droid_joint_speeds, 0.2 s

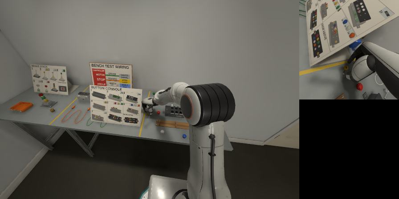R joints -18 25 108 -121 -24 112, 630 273 890, 1 1 -100, 70 72 1, 19, tips 21 38 176, 21 95 178, 9 62 106, -14 57 94, -30 55 85. Torso joints 504. Base. Head 8 41. Camera 25 169 1578, 75 11 -66, 14 -99 0

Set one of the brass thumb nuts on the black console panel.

[0.00, 0.10, 0.01, 0.21, 0.06, -0.26, 0.86, 0.000, 0.000, 0.000, 0.000, 0.000, 0.000, 0.000, 0.000, 0.000, 0.000, 0.000, 0.000, 0.000, 0.000, 0.000, 0.000, 0.000, 0.000, 0.00, 0.00, 0.00]
